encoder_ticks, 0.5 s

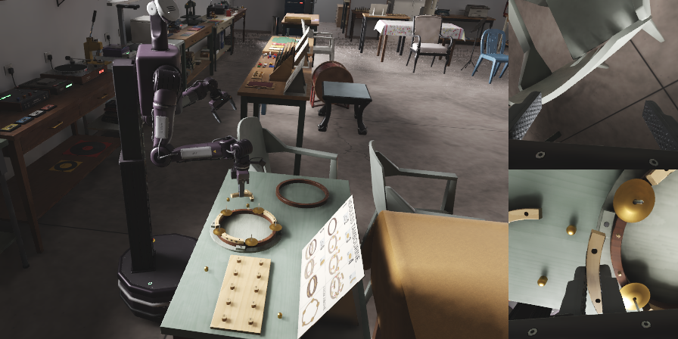R joints -11 7 18 111 37 -106 130, 353 -396 90, 0 0 -100, -4 -100 0, 13. L joints -21 -6 16 137 -2 -87 -79, 399 319 195, 46 13 -88, -78 -41 -47, 110. Torso joints 827. Base. Camera 62 -1893 973, 20 87 -45, 98 -21 3
1928,2126,2250,3316,2466,837,3527,13,1811,1977,2225,3609,2027,1059,1151,110,827,0,0,2048

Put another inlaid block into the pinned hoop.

1961,2092,2323,3241,2455,891,3440,0,1811,1976,2226,3609,2027,1059,1151,110,827,0,0,2048
